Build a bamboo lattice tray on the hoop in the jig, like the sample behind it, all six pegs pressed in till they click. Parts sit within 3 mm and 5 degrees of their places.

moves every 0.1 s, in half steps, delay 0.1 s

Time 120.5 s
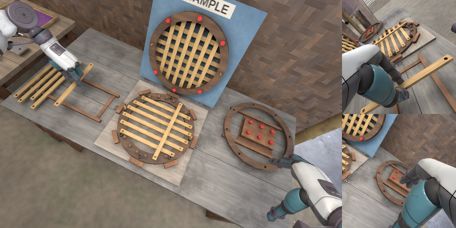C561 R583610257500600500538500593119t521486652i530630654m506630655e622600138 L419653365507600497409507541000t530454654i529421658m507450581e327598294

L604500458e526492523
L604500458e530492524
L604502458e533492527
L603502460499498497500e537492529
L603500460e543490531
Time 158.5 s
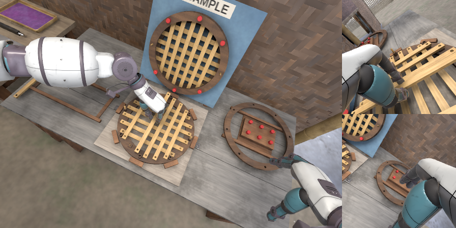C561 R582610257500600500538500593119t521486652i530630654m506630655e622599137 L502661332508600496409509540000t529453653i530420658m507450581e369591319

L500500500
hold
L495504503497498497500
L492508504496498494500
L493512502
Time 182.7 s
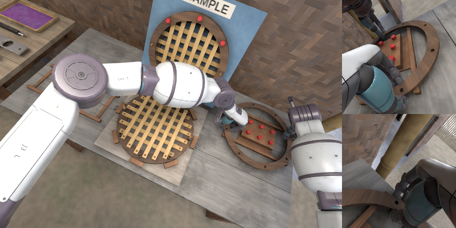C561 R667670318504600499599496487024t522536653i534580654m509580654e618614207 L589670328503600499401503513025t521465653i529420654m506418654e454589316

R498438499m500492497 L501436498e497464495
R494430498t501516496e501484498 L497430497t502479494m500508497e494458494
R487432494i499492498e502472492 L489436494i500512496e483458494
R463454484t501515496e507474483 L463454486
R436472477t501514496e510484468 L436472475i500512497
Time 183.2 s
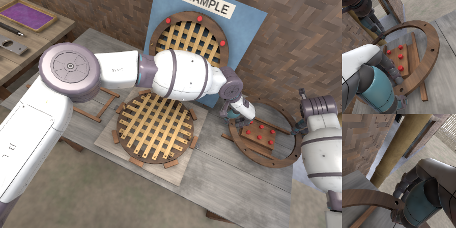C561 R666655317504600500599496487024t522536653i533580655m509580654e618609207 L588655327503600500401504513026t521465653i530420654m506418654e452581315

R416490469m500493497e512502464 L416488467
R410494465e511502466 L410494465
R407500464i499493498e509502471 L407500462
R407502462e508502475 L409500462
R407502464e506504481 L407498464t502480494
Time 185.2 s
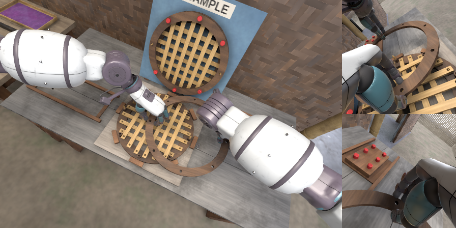C561 R572652302505600500595496470024t522535653i534580655m509580654e607573221 L497651325503600499405504530026t521465653i529420654m506418655e363580315

R405500522497514501500e436468574 L421502557499512502500e453526483
R405498522499512502500e431464570 L420500554500512500500t502482495e459524483
R407496521499512502500e434468563 L423498551500512500500e464518486
R417500517499510502500e436472555 L433500546499512502500e474516490
R441510515499508502500e445472541 L454510533499508502500e485514495
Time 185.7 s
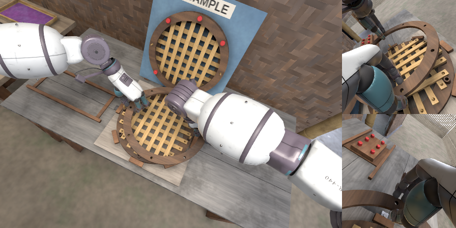C561 R549652307504600499591496459024t522535653i534580655m509580654e591563239 L477651339504600499409504541026t521466653i529420654m506418655e351587310

R467516510e464484526 L475520519499504502500
R486512506499502502500e486496512 L491514508
R496506501 L499504502
hold
hold
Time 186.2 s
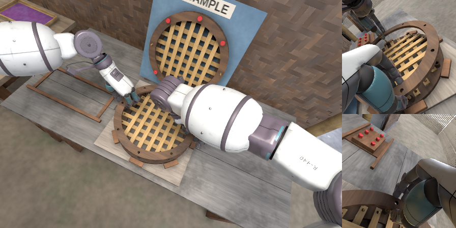C561 R540654309504600498589496455024t522536653i534580655m509580654e583560245 L470654344503600498410503544026t521466653i529420654m506418655e348589309

R500502500504502501500 L504502501502502501500
R500506500504502499500 L504504501504502499500
R500512500 L504510501
R499518502502500501500 L502516501
R499522502 L502522501
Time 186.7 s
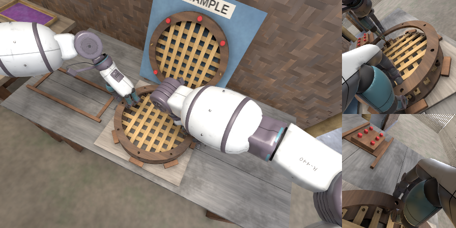C561 R540656309504600500589496454024t521536653i534580655m509580654e583561245 L470655344503600500411503545026t521466653i529420654m506418655e348590309

R500522500 L503524499
R500522500 L503524499
R498520499 L503520499
R498520499 L503518499
R500516500t502514497 L503518499
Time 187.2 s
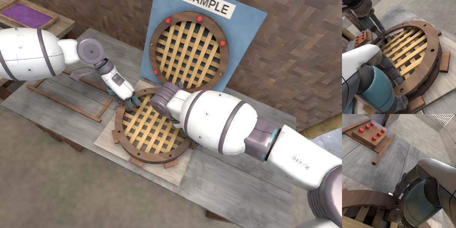C561 R540662309504600500589497454024t521536653i534580655m509580654e583564247 L470660344503600500411503545026t521466653i529420654m506418654e349592310

R499512502 L503514499
R499508502 L503510499e502496501
hold
R498502499
Rt502512497m500493498
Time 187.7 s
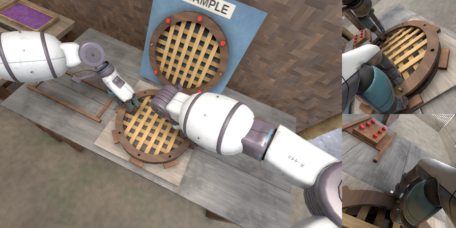C561 R540664309504600500589497454024t522536653i534580655m509580654e583565248 L470663345503600500411503545026t521466653i529420654m506418654e349593310

Ri499493498
R499500502t501509498i499494499m500495499 L503502499t501486496i500507498m500505498
Rt500503499i500498499m500498499 Lt500495499i500502499m500502499
Rt500499500i500500499m499500500 Lt500501500i500499500m500499500
Ri500501500
Rt500499500m500501500 Li500499500m500499500
Rt500499500i500501500 Lt500499500i500499500m500498500
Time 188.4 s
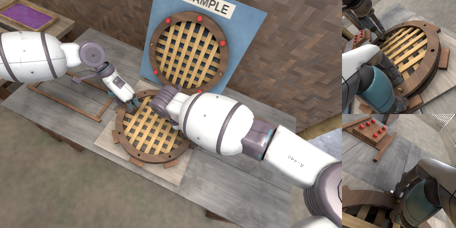C561 R540665309504600500589497454028t522534653i534582655m508582655e583566248 L470664344503600500411503545030t521469653i529419654m506417655e349593310

Rt500497500i500502500m500503499 Lt500502500i500497500m500496500
Rt500494500i500507500m500507499 Lt500505500i500493500m500494500
Rt500494500m500507500 Lt500506499i500493500
Rm500504500 Lt500503500
Rt500498500
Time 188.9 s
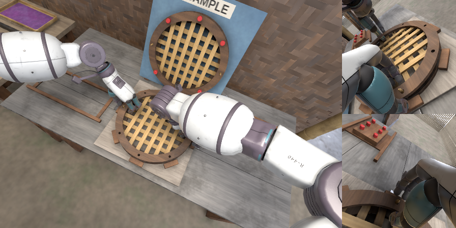C561 R540665309503600500589497454040t521528653i534589655m509589654e583566248 L470664344503600500411503545042t521474653i529412654m506411655e349593310

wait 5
R500498500 L500498500
R500494500 L500494500
R500490500 L500490500
R500482500 L500480500
R500476500 L500474500
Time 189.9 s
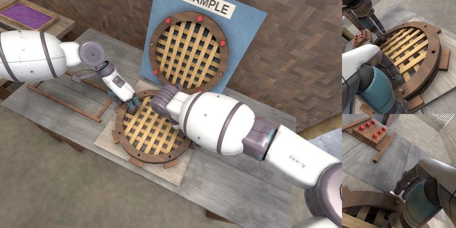C561 R540663309503600500589497454042t521527653i534590655m509589654e583565247 L470662344503600500411503545042t521474653i529411654m506411655e349593310

R500480500 L500480500
hold
hold
hold
hold
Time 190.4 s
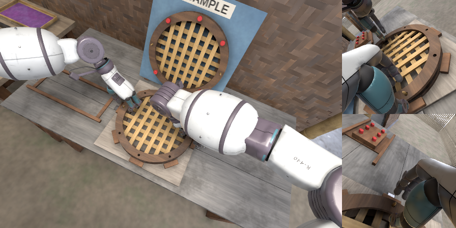C561 R540660310503600501589497454042t521527653i534590655m509589654e584564246 L470659344503600500411503545042t521474653i529411654m506411655e349592310

R501476498t500501500i500497499m500499500 L500488500e499508502
R503452499500498500500t500505500i500494499m500496500 L500474500e499500497
R518440502500492500500i500495500e500484485 L498460499e497490497
R537446503500482500500t500504500i500496500m500496500e520474462 L496446501e497480495
R558470504499472502500t500503500i500496500m500496500e534486454 L487446500e493482489
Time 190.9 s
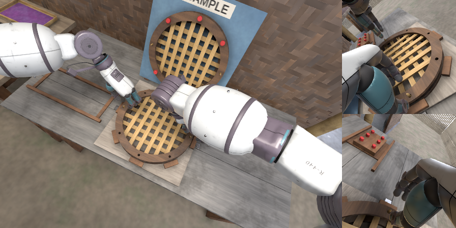C561 R542651310504600500590497458033t521531653i534584654m509586654e584561243 L470653344503600500411503545042t521474653i529411654m506411655e348591310

R573486507499466502500t500503500m500496500e545494445 L478442503e485482487
R579498509498464499500t500502500i500499500m500499500e549504444 L463448509e478486483
R579500509500462500500t501508498i499497499m500497499e549506440 L450458511
R577500510500462500500t500501500i500500501m500499500e549510438 L441470513
R579500509500462500500t500503500i500499500m500498500e559532435 L435478513
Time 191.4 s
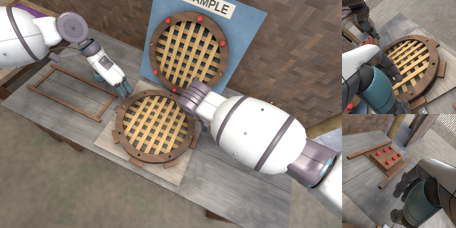C561 R561648312502600500599498488023t522537652i533580654m509581654e595559230 L461640346503600500411503545042t521474653i529411654m506411655e343588306

R585502509500466500500t499497501i500501501m500501501e561544434 L435482513
R596504510500470500500m500500501e565558428 L435486513
R603502512502474501500e558558430 L437488513
R608504511502476501500 L434488515
R610502512502476501500e542546434 L435486513
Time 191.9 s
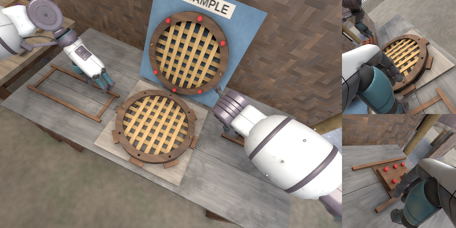C561 R584648314501600500599499515025t521535653i533581655m509581655e610570213 L444636350504600500411503545042t521474653i529411654m506411655e334589299

R610502510500476500500e539552437 L433486512
R610502510500476500500e531542443 L435484513
R610504510503476499500e523526447 L435484513
R610502512503476499500 L435486513
R610500512502478501500 L435486513
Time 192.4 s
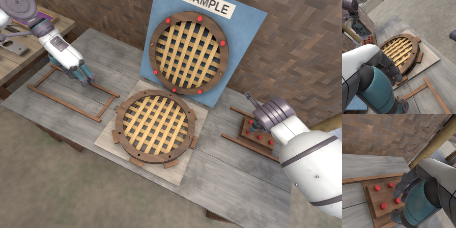C561 R612648317501600499593499536025t521535653i533581655m509581655e618580198 L427632353504600500411503545042t521474653i529411654m506411655e326591293

R611502513502478501500 L435488513
R610506512502476501500e511520472 L439488514
R602518510502478501500e508516482 L446488512
R587528509502482501500 L455490509
R556540508503488499500 L466492508
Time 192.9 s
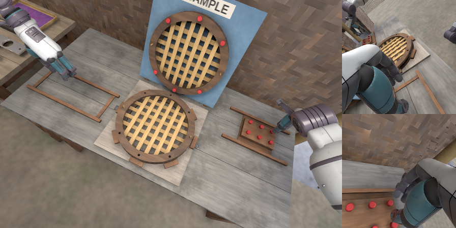C561 R639650320500600499584501554025t521535653i533581655m509581655e621585190 L412629356504600500411503545042t521474653i529411654m506411655e321593288

R526546504 L475496505
R506532502 L487498502
hold
hold
L500500500
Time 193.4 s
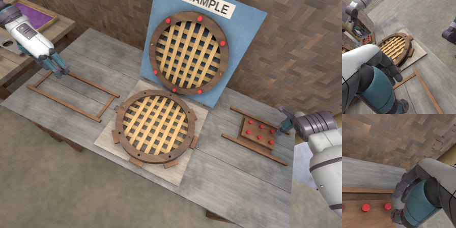C561 R644657320500600500582500557025t521535653i533581655m509581655e622589189 L407628357503600500411503545042t521474653i529411654m506411655e319594286

R499502502
R494510511
R489516520
R492526518
R498532508e498504514
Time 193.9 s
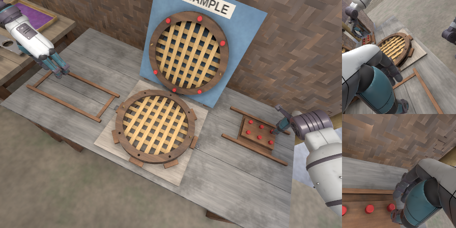C561 R643659323500600500582500557025t521535653i533581655m509581655e621589192 L407628357503600500411503545042t521474653i529411654m506411655e319594286

R500534500 Le502490501
R498526499
R498524499
R500518500
R500510500
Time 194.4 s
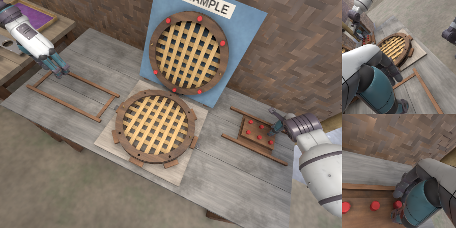C561 R643666323500600500582500557025t521535653i533581655m509581655e621591193 L407628357503600500411503545042t521474653i529411654m506411655e319592286

R500504500
hold
hold
Rt500503500i500495499m500496499
Rt500505500i500494500m500494500
Ri500494500
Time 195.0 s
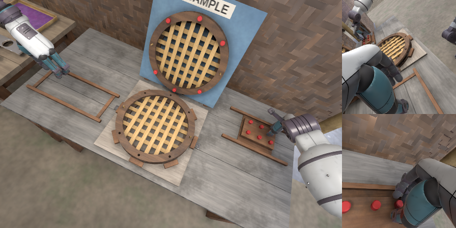C561 R643667323500600500582500557022t521536653i534578655m509579654e621592193 L407628357503600500411503545042t521474653i529411654m506411655e319592286

Rt500504500i500495500m500495500
Rt500504500i500494500m500494500
Rt500504500i500494500
Rt500499500i500494500m500499500
Rt500505498i499498498m500498498
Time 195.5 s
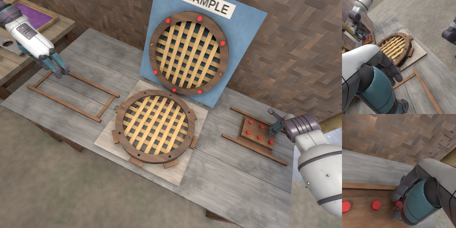C561 R643667323500600500582500557010t522541654i534570655m509572655e621592193 L407628357503600500411503545042t521474653i529411654m506411655e319592286

Rt501514495i499495497m500494496
Rt502518494i498494497m500492496
Rt502516496
Rt502514496m499492497
Ri499492497
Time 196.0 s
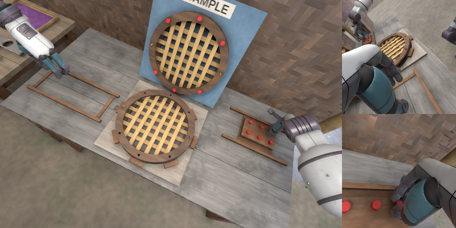C561 R643667323500600500582500557007t522543653i533570655m509571654e621592193 L407628357503600500411503545042t521474653i529411654m506411655e319592286

hold
hold
hold
R500490500
R500474500
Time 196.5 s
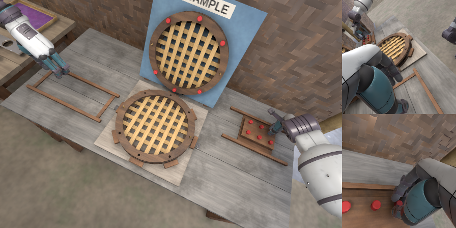C561 R643667323500600500582500557007t522543653i534570654m509571654e621592193 L407628357503600500411503545042t521474653i529411654m506411655e319592286

R500456500
R498444499
R485432501500502500500e496472501
R463424503500506500500e492464504
R435436506502512501500t501515495e490464511
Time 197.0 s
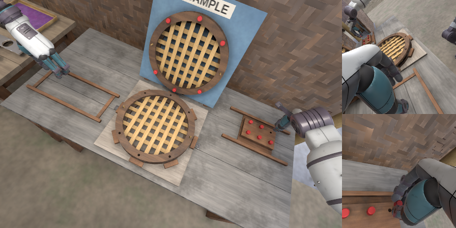C561 R641654323500600501583500556007t522543653i534570654m509571654e621588192 L407628357503600500411503545042t521474653i529411654m506411655e319593286

R409462509502518501500t502517494i498491497m499491496
R396486509502522501500t502520493i497490496m499490495
R391494511502524501500t502520493m500489495e483482547
R390498509502524501500t502520493i497490496m500488494e480478550
R388496510502522501500e476478555
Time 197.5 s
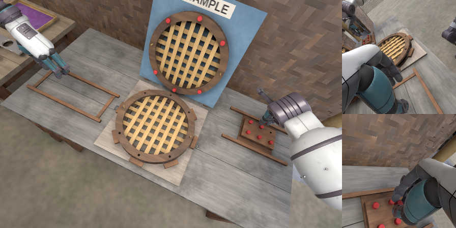C561 R617646326500600503591498541005t522545652i534569654m509571654e618582198 L407628357503600500411503545042t521474653i529411654m506411655e319593286

R388498508502522501500e472480560
R389496513502522501500e468480566
R390496517502522501500e462478574
R390498521502522501500e458486579
R391500526502522501500e450484585
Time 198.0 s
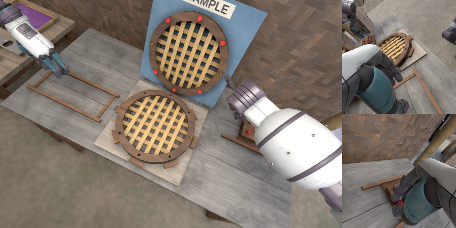C561 R589645329501600507597497522005t522545652i533569654m509571654e611576214 L407628357503600500411503545042t521474653i529411654m506411655e319592286

R393502533502522501500e445488587
R395500538502522501500e437490591
R396502542502522501500e433498592
R399500547504520501500e430498587
R401500548504520501500e423504589
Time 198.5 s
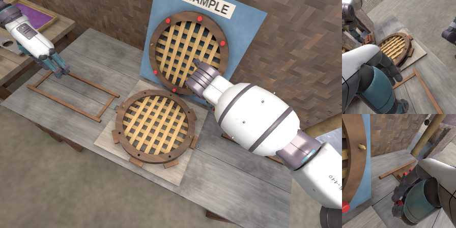C561 R562645338502600509600498503005t522545652i533569654m509571654e597574236 L407628357503600500411503545042t521474653i529411654m506411655e319593286

R402500550502520501500e418504585
R402502550503520499500e407488579
R402500550504520499500e398478575
R402498550504520499500e398486568
R404502549504520501500e403508566
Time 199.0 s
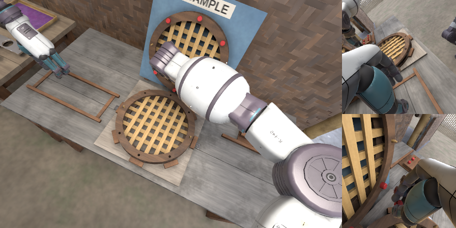C561 R537645352504599511599498484005t522545652i533569654m509571654e575572257 L407628357503600500411503545042t521474653i529411654m506411655e319592286

R408506546504520501500e405518562
R428518536504516501500t501520493e424520547
R457532522
R485532508
R497518501t500517494i498491497m500490495
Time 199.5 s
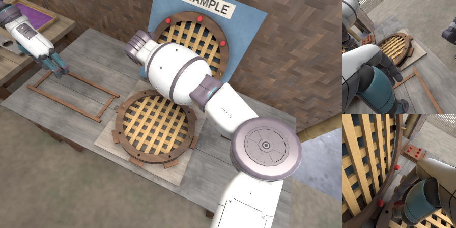C561 R519650361505599512596498472005t522545652i533569654m509571654e554576271 L407628357503600500411503545042t521474653i529411654m506411655e319593286

Rt500513496i499493498m500491496
hold
R500500500
R501506503
R502516507
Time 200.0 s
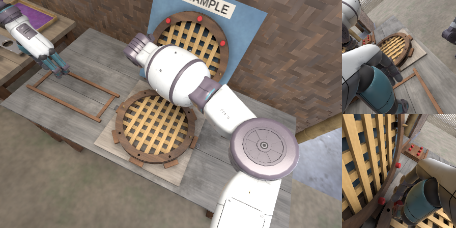C561 R519651361505599513596499472006t522544652i534569654m509571654e554577271 L407628357503600500411503545042t521474653i529411654m506411655e319593286

R501522509
R500520506
R501514504
R501514503
R502514501
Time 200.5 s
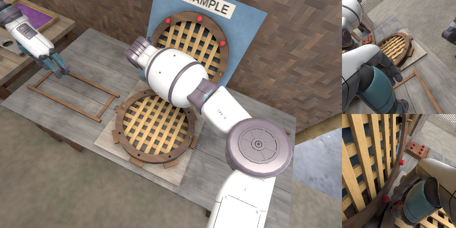C561 R519656363505599513596499472006t522544652i534569654m509571654e554580273 L407628357503600500411503545042t521474653i529411654m506411655e319593286

R500514500
R499510502
hold
hold
hold
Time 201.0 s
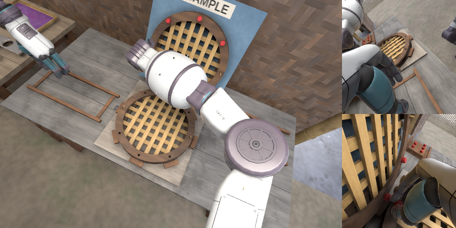C561 R519658363505599513596499472006t522544652i534569654m509571654e554582273 L407628357503600500411503545042t521474653i529411654m506411655e319593286

R500502500t500507498i499497499m500496498
R500506500t500501500i500499500m500499500
R500506500t500499500i500501500m500501500
R500504500
Rt500499500i500501500m500501500
R500498500i500501500m500501500
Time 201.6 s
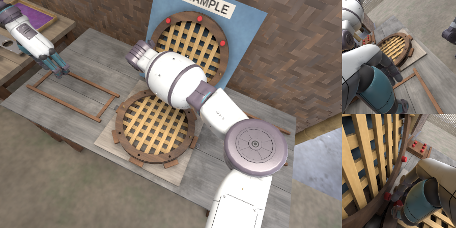C561 R519659363505599513596499472010t522542653i535571655m509573655e554582273 L407628357503600500411503545042t521474653i529411654m506411655e319593286

R500492500t500496500i500505500m500505500
R502484501t500491499i499511499m500509499
R506478500t500492500e502482494
R513476498t500497500i499505500m500504500
R522482497m500500501
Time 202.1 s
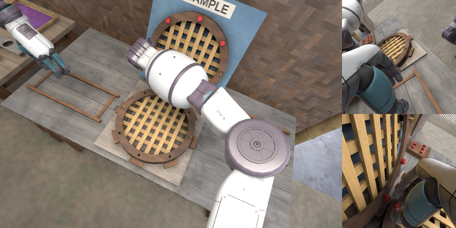C561 R520656363505599513596499472026t522534652i534580654m509581654e554580273 L407628357503600500411503545042t521474653i529411654m506411655e319593286

R533490496
R533498496m500499500
R524504497
R513512498
R504520499
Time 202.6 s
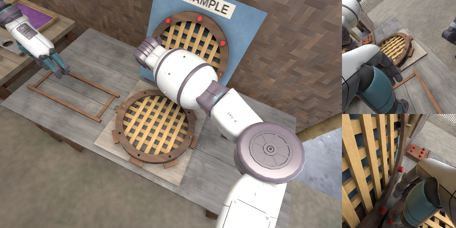C561 R526654362505599513596499472026t522535653i533581654m509581655e558579270 L407628357503600500411503545042t521474653i529411654m506411655e319593286

R498524499
R497526501t499500501
R497532501e493514508
R497536503t498495502e492508506
Rt498493502e494508504
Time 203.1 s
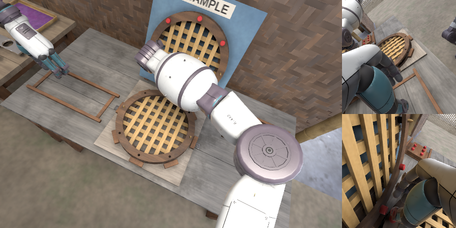C561 R527658362505599513596499472021t523540652i533581654m509581654e559581270 L407628357503600500411503545042t521474653i529411654m506411655e319593286

R498524499
Rt497490502
Rt496489502
R499522502497500497500t496488502
R500510500t495487502
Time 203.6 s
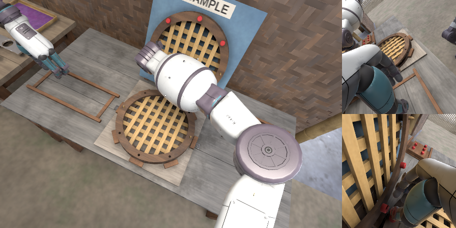C561 R527659362504599514596500472020t523540652i533581654m509581654e559581270 L407628357503600500411503545042t521474653i529411654m506411655e319593286

R502494501
R503470499t495487502
R508452494t498494501
R535448476498492499500t501504500e538460468
R566464458498484499500t502508499e572460445
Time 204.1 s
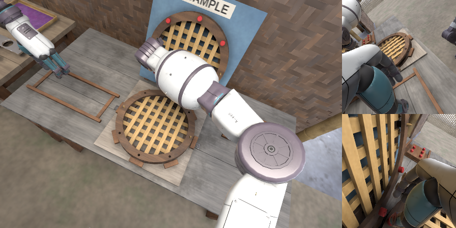C561 R528653362505599513596498472033t519527654i533581654m509581654e559579269 L407628357503600500411503545042t521474653i529411654m506411655e319593286

R591482447496478501500t502507499e593472433
R598496443496476501500t502504499e597482426
R598498443496476501500e595482419
R594498442496478499500e590488417
R595498440496478499500e587494412
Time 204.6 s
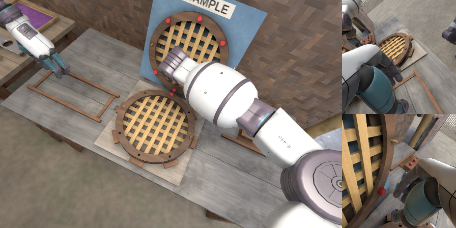C561 R549649348503599511599498490025t521535653i533581654m509581654e581571252 L408628357503600500411503545042t521474653i529411654m506411655e319593286

R598500443496478501500e581498411
R603500449494476500500e576500409
R603500455494476500500e569504409
R605498462496476501500e562508411
R607502469496476501500e557514413
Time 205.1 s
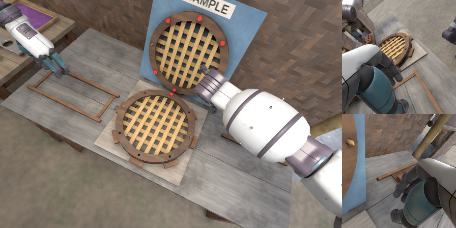C561 R574648334502600507599497511025t521535653i533581654m509581654e601571229 L407628357503600500411503545042t521474653i529411654m506411655e319593286

R610502477496474499500e550514417
R610500485496472499500e548532423
R612500490496472499500e546548429
R613502494496474499500e537540436
R614502497498474499500e528528446
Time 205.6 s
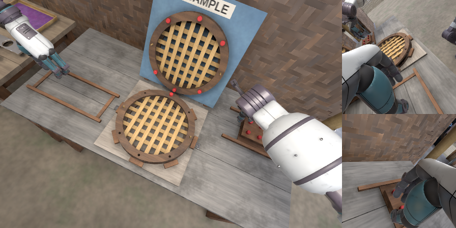C561 R602648328501600503594498535025t521535653i533581654m509581654e614577209 L407628357503600500411503545042t521474653i529411654m506411655e319593286

R610504498498474499500e523522449
R604512498498476499500e518520457
R591526498498478499500
R559540500500486500500
R527546500
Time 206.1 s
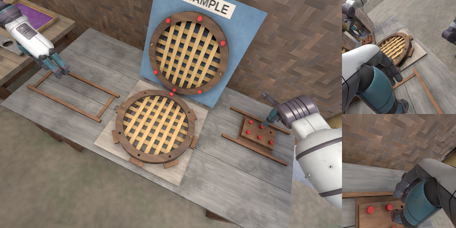C561 R629651327500600500584500555025t521535653i533581654m509581654e619584197 L407628357503600500411503545042t521474653i529411654m506411655e319593286

R506530502
R499512502
R497500501
hold
R497500501
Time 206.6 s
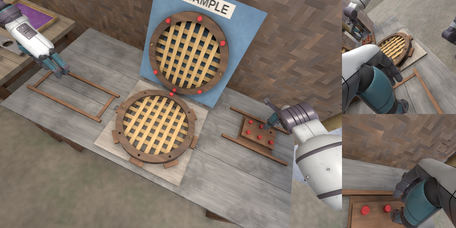C561 R632657327500600500582499557025t521535653i533581654m509581654e620587197 L407628357503600500411503545042t521474653i529411654m506411655e319593286

R491508508
R485516514
R487524513e495498517
R494530504e498500508
R498532499e501510504
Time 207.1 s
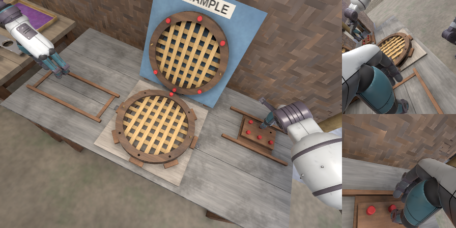C561 R630660329500600500582499557025t521535653i533581654m509581654e619587199 L407628357503600500411503545042t521474653i529411654m506411655e319593286

R501532498e501512503
R500524500e501512503
R500518500e501510504
R500510500e500502500
Re499498502
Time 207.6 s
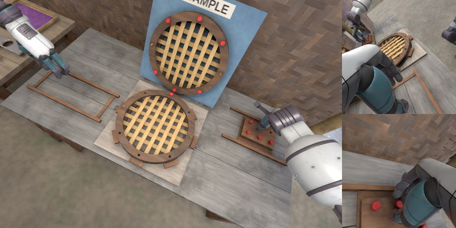C561 R630667329500600500583500556025t521535653i533581654m509581654e619590200 L407628357503600500411503545042t521474653i529411654m506411655e319593286

hold
hold
Rt500501500i500499500m500498500
Rt500504500i500496500m500495500
Ri500496500
Rt500504500i500495500m500495500
